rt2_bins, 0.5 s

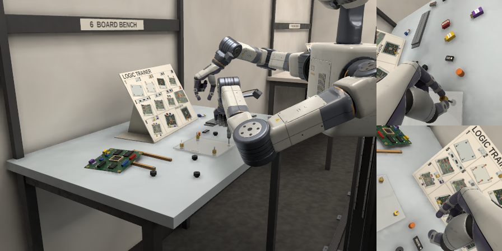R 470 -310 163, 0 0 -100, 100 0 0, 13, tips 15 27 124, 15 68 125, 6 43 74, -10 40 66, -22 39 60. L 387 -170 48, 0 0 -100, 4 100 0, 1, tips 16 -34 124, 17 -56 126, 6 -45 63, -10 -43 56, -22 -42 51. Base. Camera 573 1092 433, -3 -96 -27, -100 3 0

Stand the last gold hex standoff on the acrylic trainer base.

0 128 128 128 128 128 128 220 128 128 128 128 128 128 128 128 128 128 128 128 128 128 128 128 128 118 128 128 128 255 128 128 128 128 128 128 128 128 128 128 128 128 128 128 128 128 128 128
